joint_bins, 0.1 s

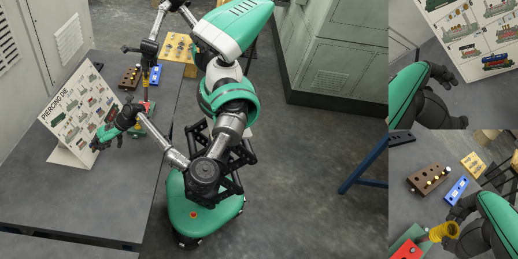R joints 143 38 -121 126 -69 106 -17, 351 -187 1078, 1 3 -100, -1 -100 -3, 23, tips 15 27 124, 24 65 125, 5 65 125, -10 43 56, -22 42 51. L joints 78 62 -69 121 55 -78 57, 501 196 1003, -1 0 -100, -100 0 1, 54, tips 15 -12 124, 24 -81 126, 6 -82 126, -10 -40 66, -21 -39 59. Torso joints 270. Base. Camera 368 946 1849, -18 -69 -70, -98 14 11

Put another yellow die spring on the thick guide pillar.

127 128 128 128 127 127 128 24 128 128 128 128 128 128 128 128 128 128 128 128 128 128 128 128 128 128 128 128 128 128 145 128 128 128 128 128 128 128 128 128 128 128 128 128 128 128 128 128 128 128
